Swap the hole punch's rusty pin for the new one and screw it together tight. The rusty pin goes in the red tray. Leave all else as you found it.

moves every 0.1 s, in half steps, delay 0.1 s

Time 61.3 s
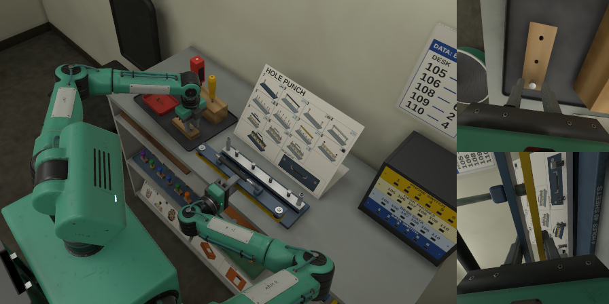C551 R521754431569500572499600500033e558733341 L476780504500600500575501567033e386707483

hold
hold
L500498498502500500468
hold
L500496496
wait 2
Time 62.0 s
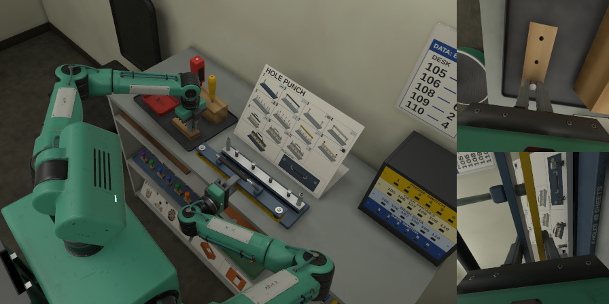C551 R521754431569500572499600500033e558733341 L476780504500600500575500567012e386707483

hold
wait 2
L498480498
L498462496
L500446496
L504438494
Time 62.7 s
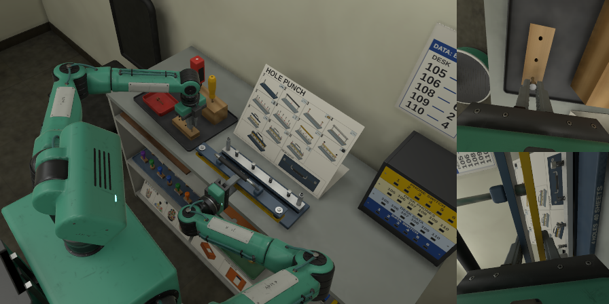C551 R521754431569500572499600500033e558733341 L476775504500600500575500567012e386706483

L524426482e524476506
L546424468
L568428456500498500500
L578438448
L582448440500498500500
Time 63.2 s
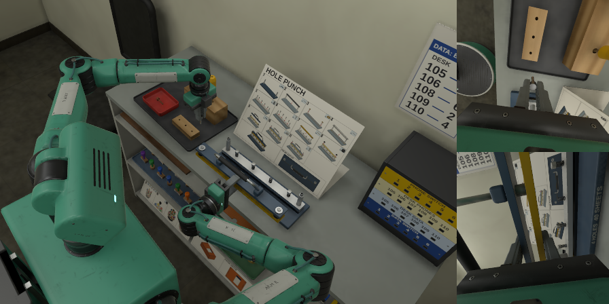C551 R521754431569500572499600500033e558733341 L490756496500600500574500567012e397701485

L584460432500498500500
L582474426500498500500e592494496
L580486420500498500500e588494494
L578494418e590498488
L578500418e590506484
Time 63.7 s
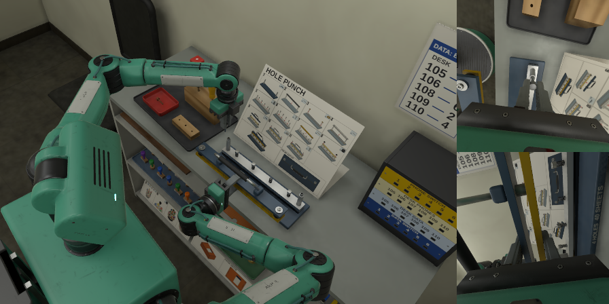C551 R521754430569500572499600500033e558733341 L512750477499600500573500569012e419699484

L578496418500498498500e588504480
L576502416e594508474
L578496418e590502470
L578498416500498500500e592500464
L576498418
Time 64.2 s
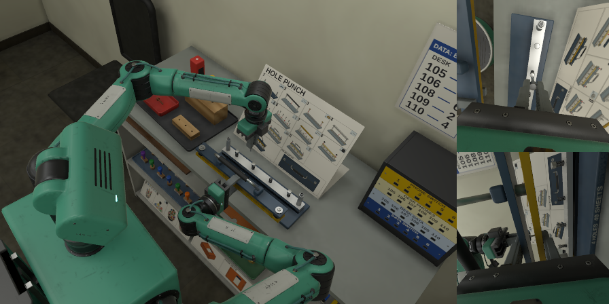C551 R521754431569500572499600500033e558733342 L533751456499600500572500570012e443699478

L574504420
L556530438502498498500
L538554460
L516556480500498498500
L504542494
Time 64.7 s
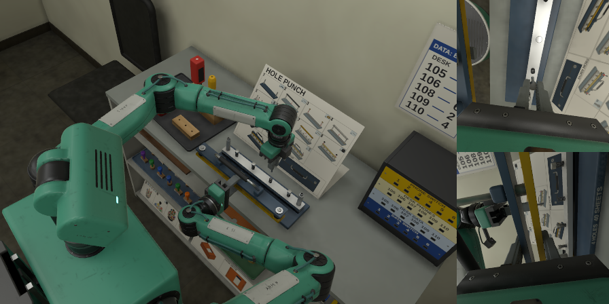C551 R521754430569500572499600500033e558733342 L547760442499600501571500571012e458705469

L498520500
hold
hold
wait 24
L498498496
L498502498
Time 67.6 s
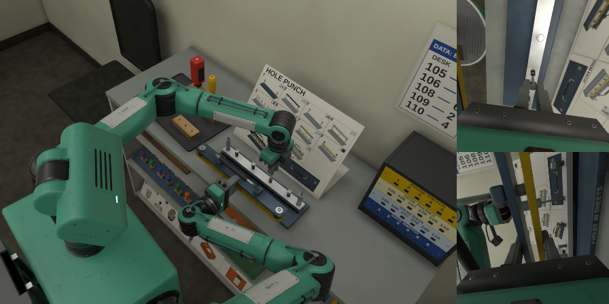C551 R521754430569500572499600500033e558733342 L547763442500600500571500571012e457706469

L498506500
L498508500
L498508498
L498508498e502500498
L498508498
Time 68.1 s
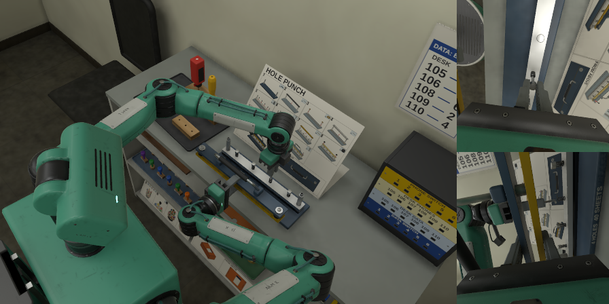C551 R521754431569500572499600500033e558733342 L547766443500600500571500571012e457707469

L498508498
L498508496
L500508498
L500508498
L498508498
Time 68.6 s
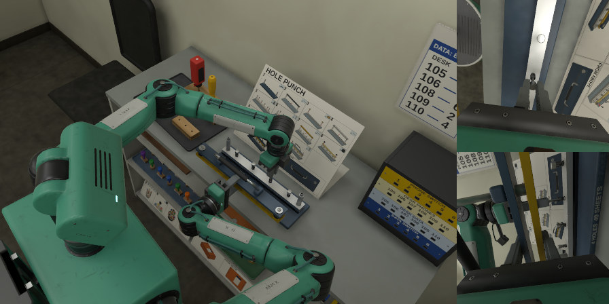C551 R521754430569500572499600500033e558733342 L547768443500600500571500571012e457708469

L498506498
L498504498
hold
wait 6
L498500496
L498504498
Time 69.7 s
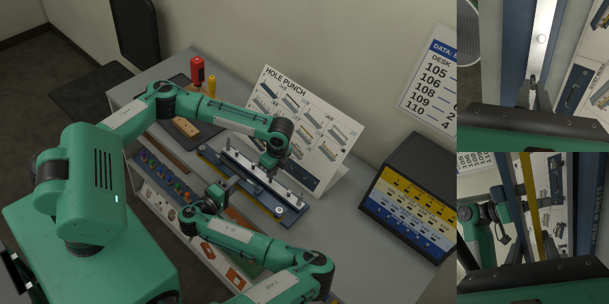C551 R521754430569500572499600500033e558733342 L547770443500600501571500571012e457709469

L498506498
L498506498
L498506498
L500506498
R498498498 L498496498
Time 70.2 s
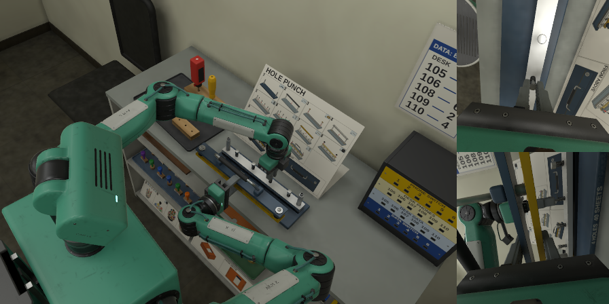C551 R521754430569500572499600500033e558733342 L547772443500600500571500571012e457710469

hold
L498494498
hold
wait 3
L502498498
L504500500
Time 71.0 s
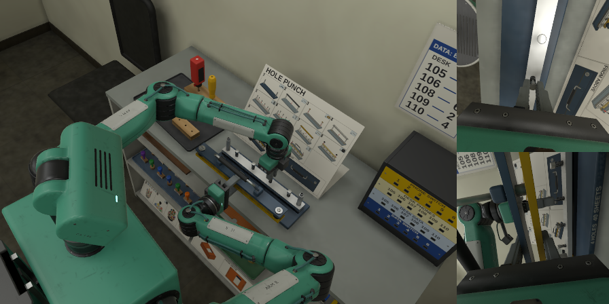C551 R521754431569500572499600500033e558733342 L547772443500600500571500571012e457710469

hold
L498498498
hold
L498496496
L498496494
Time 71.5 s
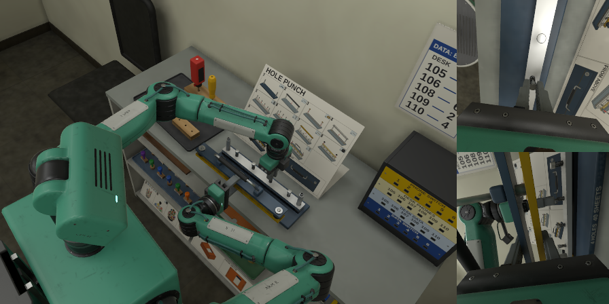C551 R521754431569500572499600500033e558733342 L547772443500600500571500571012e457710469

L500496494
L502498496
L502498498
L502498500
L500498500
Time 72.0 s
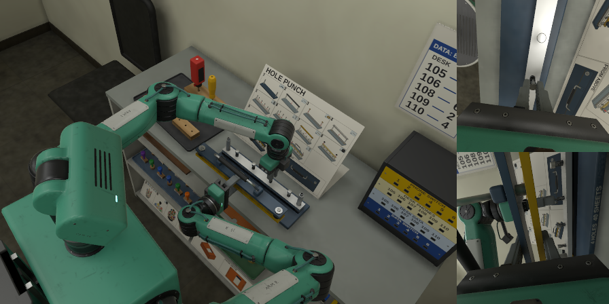C551 R521754431569500572499600500033e558733342 L547772443500600501571500571012e458710468

L498498500
L496496500
hold
L500498496
L500498496
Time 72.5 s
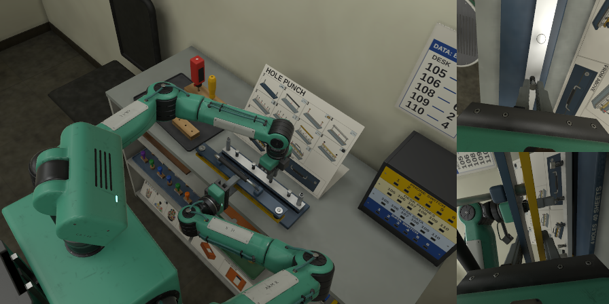C551 R521754431569500572499600500033e558733342 L547772443500600500571500571012e458710468

hold
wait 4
L498498500
hold
hold
L498496498
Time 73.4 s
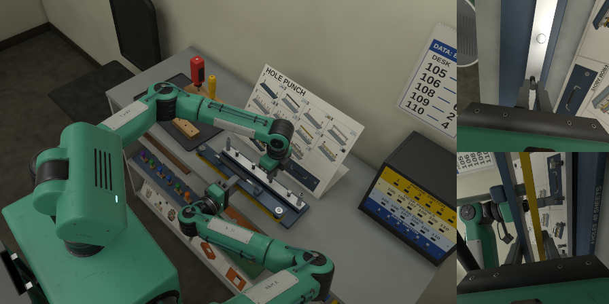C551 R521754431569500572499600500033e558733342 L547772443500600500571500571012e457710469

L498498498
L498500498
L498504498
L498506498
L498506498
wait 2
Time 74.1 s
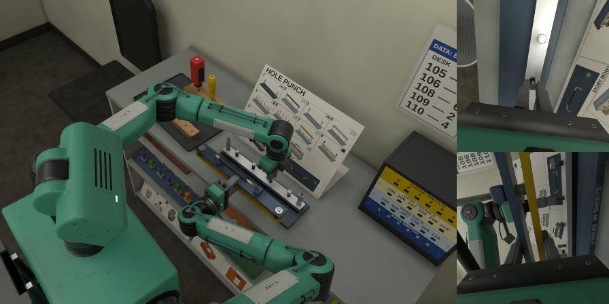C551 R521754431569500572499600500033e558733342 L547774443500600500571500571012e457711468

hold
hold
hold
hold
L498498498500500500520
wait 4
